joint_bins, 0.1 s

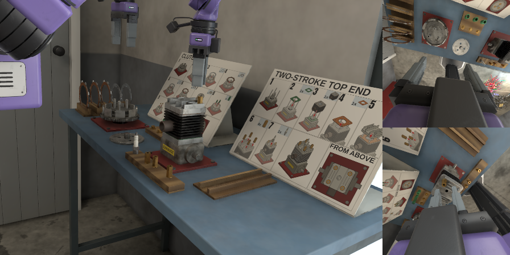R joints 139 21 36 92 -19 -79 111, 531 -152 234, 0 0 -100, -77 -64 -1, 28. L joints 155 28 30 100 -12 -87 58, 489 204 303, 0 0 -100, 0 -100 0, 94. Torso joints 783. Base. Camera -61 -867 371, 61 75 -28, 79 -61 8

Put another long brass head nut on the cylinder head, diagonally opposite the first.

131 137 136 140 123 124 110 77 128 128 128 128 128 128 128 255 128 128 128 128
